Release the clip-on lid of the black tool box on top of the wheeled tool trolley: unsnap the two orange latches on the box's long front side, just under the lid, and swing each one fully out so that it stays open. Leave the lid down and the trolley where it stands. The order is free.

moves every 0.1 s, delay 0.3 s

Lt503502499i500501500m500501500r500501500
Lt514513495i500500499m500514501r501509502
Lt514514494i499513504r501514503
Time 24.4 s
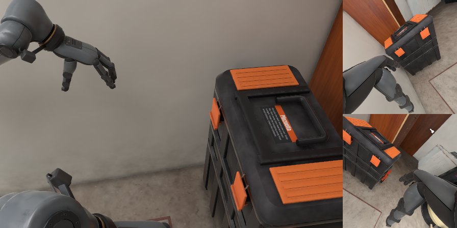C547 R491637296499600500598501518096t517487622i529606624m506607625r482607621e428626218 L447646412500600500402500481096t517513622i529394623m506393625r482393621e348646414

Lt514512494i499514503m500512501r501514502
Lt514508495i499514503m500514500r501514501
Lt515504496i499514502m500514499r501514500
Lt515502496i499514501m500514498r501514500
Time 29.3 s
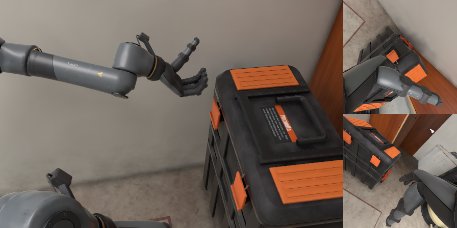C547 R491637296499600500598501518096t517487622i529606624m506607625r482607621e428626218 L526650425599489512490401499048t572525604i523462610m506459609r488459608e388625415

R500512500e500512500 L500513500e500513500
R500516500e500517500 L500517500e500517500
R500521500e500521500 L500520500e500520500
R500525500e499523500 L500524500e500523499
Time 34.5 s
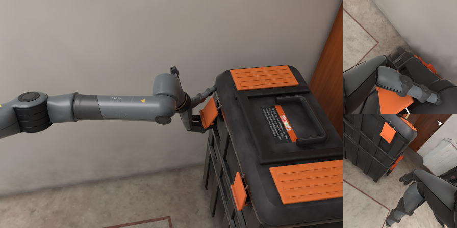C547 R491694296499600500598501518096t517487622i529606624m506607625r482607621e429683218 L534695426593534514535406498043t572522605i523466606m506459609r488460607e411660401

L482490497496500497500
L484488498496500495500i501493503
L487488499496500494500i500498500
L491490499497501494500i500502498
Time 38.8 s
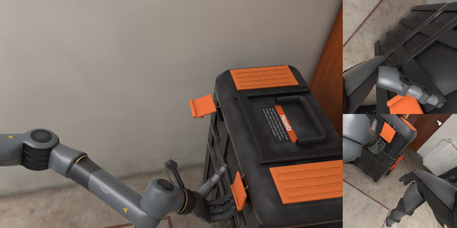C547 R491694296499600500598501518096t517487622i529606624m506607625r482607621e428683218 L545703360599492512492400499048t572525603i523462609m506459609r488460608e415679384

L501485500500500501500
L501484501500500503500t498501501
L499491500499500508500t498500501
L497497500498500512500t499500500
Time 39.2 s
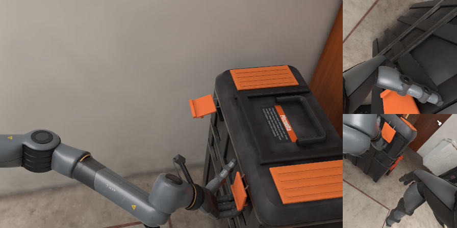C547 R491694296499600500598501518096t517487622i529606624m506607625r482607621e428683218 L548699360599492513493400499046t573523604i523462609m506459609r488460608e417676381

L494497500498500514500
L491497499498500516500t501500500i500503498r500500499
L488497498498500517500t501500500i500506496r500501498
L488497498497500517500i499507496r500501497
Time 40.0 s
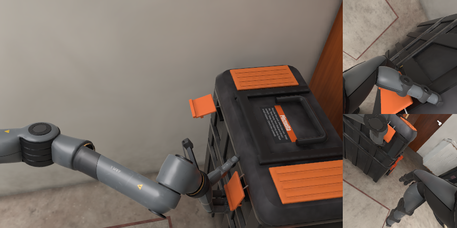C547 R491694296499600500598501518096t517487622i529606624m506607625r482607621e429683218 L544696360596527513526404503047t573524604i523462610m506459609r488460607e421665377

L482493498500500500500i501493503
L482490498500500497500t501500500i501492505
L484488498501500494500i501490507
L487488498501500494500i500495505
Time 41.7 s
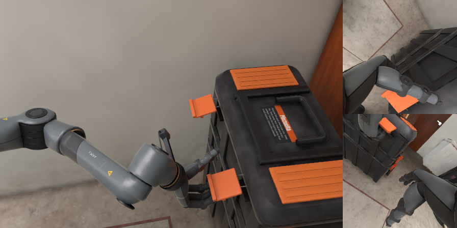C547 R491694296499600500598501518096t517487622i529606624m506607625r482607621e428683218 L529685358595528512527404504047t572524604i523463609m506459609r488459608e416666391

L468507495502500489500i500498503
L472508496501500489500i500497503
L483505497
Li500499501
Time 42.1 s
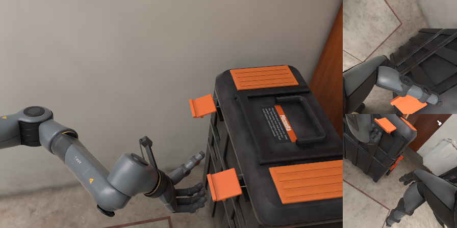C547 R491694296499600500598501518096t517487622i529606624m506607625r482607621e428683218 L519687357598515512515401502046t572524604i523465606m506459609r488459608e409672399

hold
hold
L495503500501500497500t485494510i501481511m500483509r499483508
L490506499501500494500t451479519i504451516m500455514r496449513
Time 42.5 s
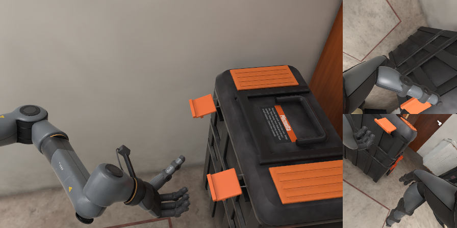C547 R491694296499600500598501518096t517487622i529606624m506607625r482607621e429683218 L511689355599505513505400501047t572525604i523463609m506459609r488459608e403677405

Lt448481518i505448514m500453513r495445511
L498501500t463492508i504453504m500462506r496456504
Lt485503499i503473498m500474502r498477499
Lm500482500r499488499
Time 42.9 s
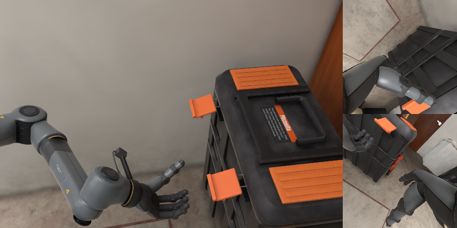C547 R491694296499600500598501518096t517487622i529606624m506607625r482607621e428683218 L509690355599501513501400500060t555519615i524443620m506442619r486441618e402679406

Lm500488499
hold
Lt500501500i500499500
hold
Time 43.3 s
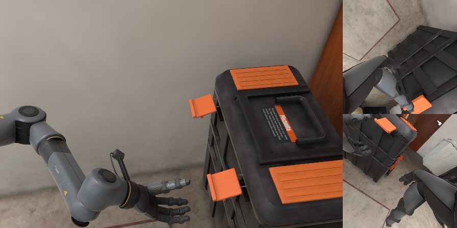C547 R491694296499600500598501518096t517487622i529606624m506607625r482607621e428683218 L509690355599500513500400500096t517512622i529396624m506398625r482395622e401679406

hold
hold
hold
hold
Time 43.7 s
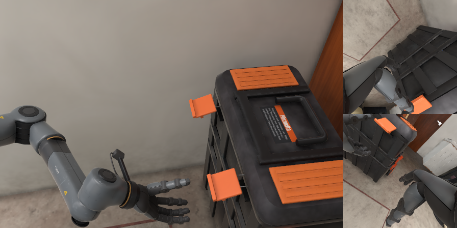C547 R491694296499600500598501518096t517487622i529606624m506607625r482607621e428683218 L509690355599500513500400500096t517513622i529394623m506393624r482393621e401679406

hold
hold
hold
hold
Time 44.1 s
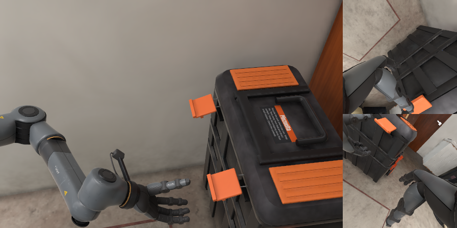C547 R491694296499600500598501518096t517487622i529606624m506607625r482607621e428683218 L509690355599500513500400500096t517513622i529395624m506393624r482393621e401679406

hold
hold
hold
hold
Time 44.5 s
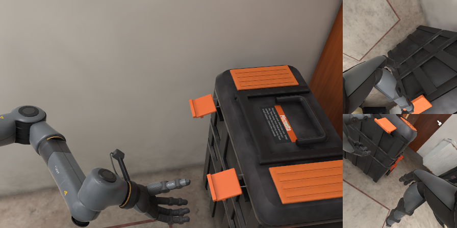C547 R491694296499600500598501518096t517487622i529606624m506607625r482607621e428683218 L509690355599500513500400500096t517513622i529395624m506393624r482393621e401679406

done
